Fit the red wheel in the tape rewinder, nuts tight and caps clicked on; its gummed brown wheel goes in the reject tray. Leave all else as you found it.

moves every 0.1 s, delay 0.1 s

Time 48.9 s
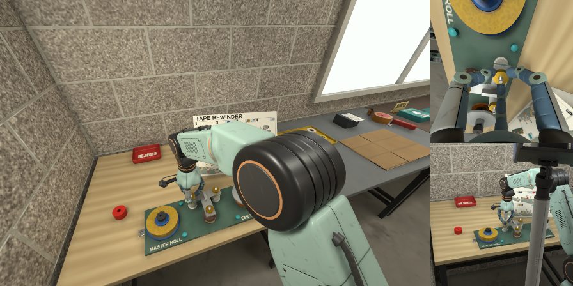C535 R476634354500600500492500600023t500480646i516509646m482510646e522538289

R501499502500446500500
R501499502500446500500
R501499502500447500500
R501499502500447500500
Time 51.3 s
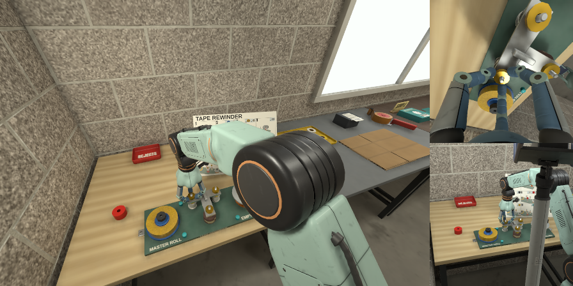C536 R476634355500600500516500401027t500479646i519511646m481512646e522539289

R500500500500550500500
R500500500500554500500t500499500m499500500
R500500500500553500500
R500500500500553499500
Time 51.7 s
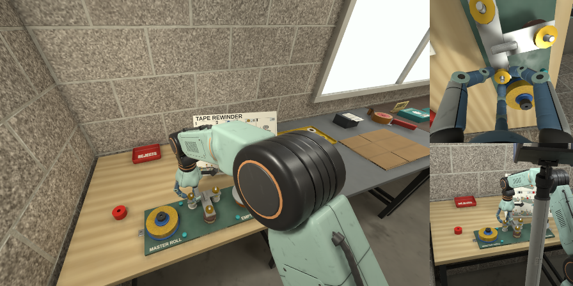C536 R476634355500600500441500419031t500477646i520512647m478513646e522538289

R500500500500554499500
R500500500501554500500
R500500500501553500500
R500500500500554500500
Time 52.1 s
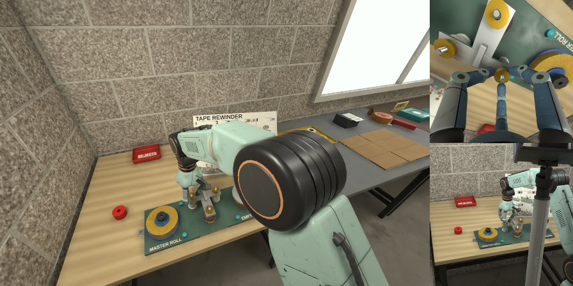C536 R476634355500600500403500478031t500477646i521512647m478513646e522538289

R500500500500554500500
R500500500500554500500
R500500500500553500500i500501500
R500500500500553500500
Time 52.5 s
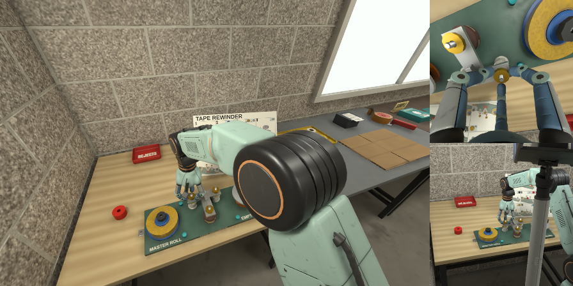C536 R476634355500600500417500556032t500477646i520512647m478513646e522538289

R500500500500554500500
R500500500500554500500
R500500500500553500500t500500499
R500500500500554500500
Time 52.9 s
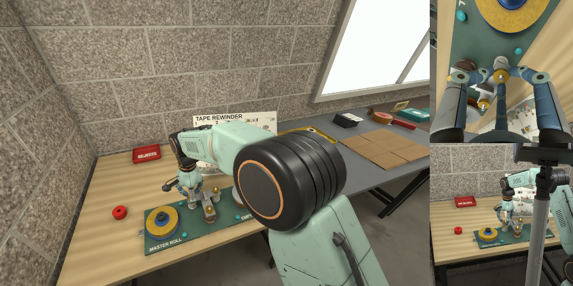C536 R476634355500600500494500600032t500477646i520513647m478513646e522538289

R500500500500555500500
R500500500500554500500
R500500500500554499500
R500500500500554499500
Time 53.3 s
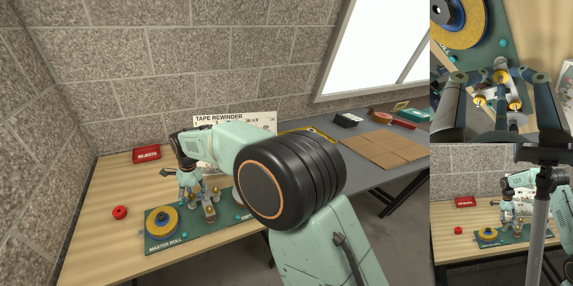C536 R477634355500600500570500572032t500477645i520513647m478513646e522539289

R499500500501553500500
R500500501501554500500
R500500500500554500500t500500501i501500500
R500500500500554500500t500499501
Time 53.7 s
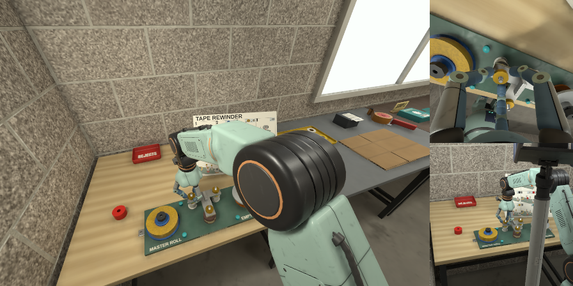C535 R476634355500600500600500509032t500477645i520513647m478513646e522538289

R500500500500552500500t500498501
R500500500500545499500i501500500
R500500500500535499500
R500500500500519500500
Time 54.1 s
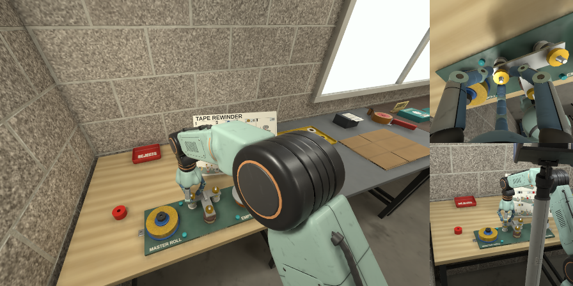C536 R476634355500600500580500440034t500475646i521513647m478513646e522539289

hold
hold
hold
Rt500505500i496497500m503498500
R500500500500499500500
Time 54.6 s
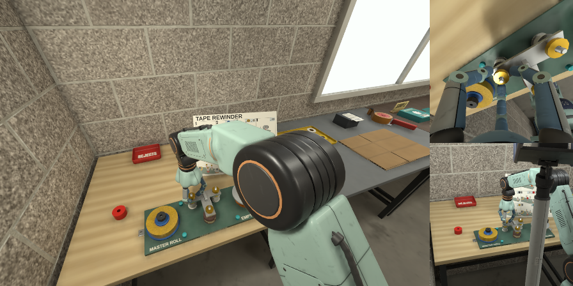C536 R476634355500600500574500432034t500475646i522513647m479513646e522539289

R500500500500495500500i496497500m503498500
R500500500500489500500t500505500i495497500m499500500
R500500500500480500500t500499500i495497500
R500500500500471500500t500504499i495497498m506497498
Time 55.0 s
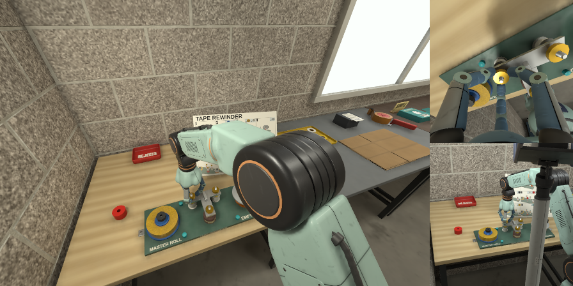C536 R476633355500600500584500446027t500480647i517511648m479511647e522539289

R500500500500460500500t500509495i489493493m514493494
R499500500500451500500t500513494i486491491m518491492
R500500500500448501500t500513494i486490491m517491492
R500500500500447501500t500514493i484489490m519490490
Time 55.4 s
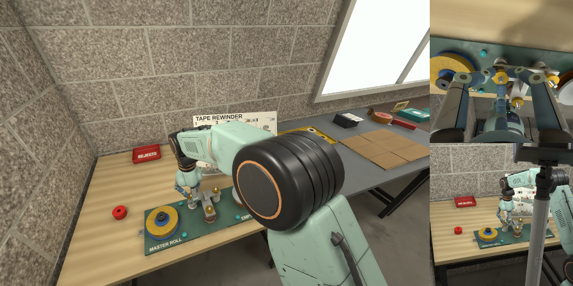C536 R476634355500600500600500503024t500481646i516510646m481511646e522539289

R500500500500447500500t500516493i482488489m520489489
R500500500500447500500t500517492i481488488m521488488
R501499500499446500500
R501499500499446500500
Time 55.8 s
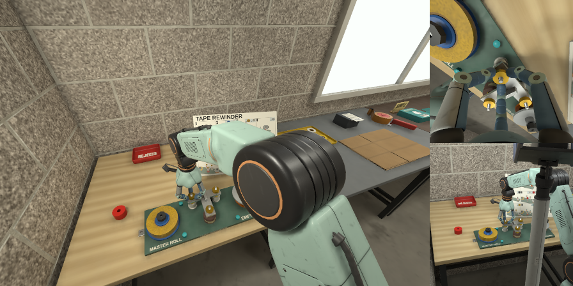C536 R476634355500600500567500574023t500480646i516509646m482510646e522538289

R501500501500447500500
R501499501500447501500
R501499501500447500500
R501500501500447500500i480490488m519488489
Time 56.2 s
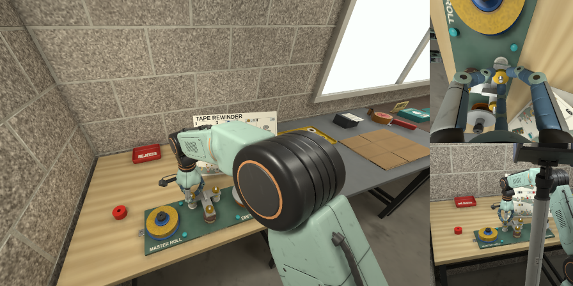C535 R476634355500600500492500600023t500480646i517508646m483510646e522539289

R501500501500447500500
R501499501500446500500
R501499502500446500500
R501500502500447500500
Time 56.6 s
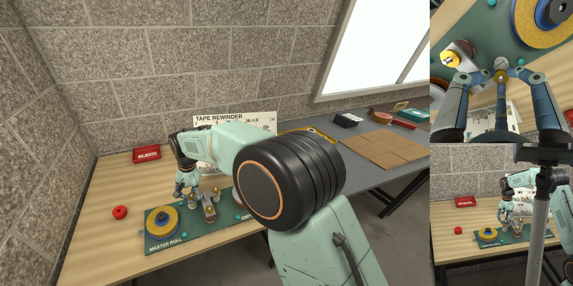C535 R476634354500600500416500554023t500480646i517509646m483510646e522538289

R501500502500447500500
R501499502500447500500
R500499502500447500500
R500500502500447501500i479489488m517487490
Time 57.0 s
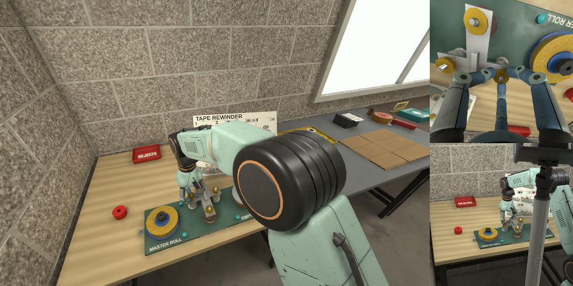C535 R476633354500600500403500477023t500480646i517509646m483511646e522538289

R500500502500446501500
R500499502500446500500
R500499502500447500500
R499500502500447500500
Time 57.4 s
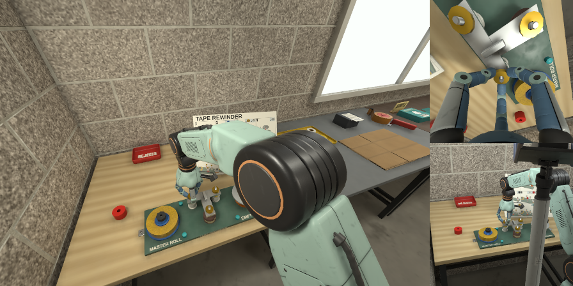C535 R477633354500600500442500419023t500481646i517509646m482511646e522538289

R499500502500447500500
R499500501500448501500
R499500501500456501500
R499499501500466500500
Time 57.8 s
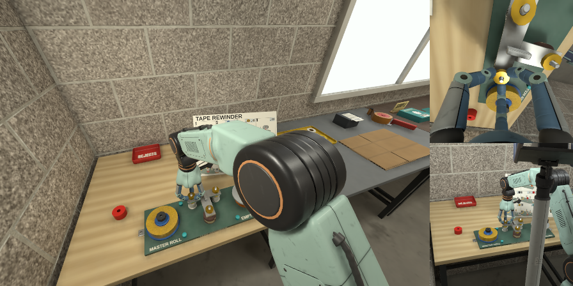C536 R477633355500600500522500403023t500481646i516510646m482511646e522538289

R499500501500481500500m519486489
R499500501500493500500
hold
hold
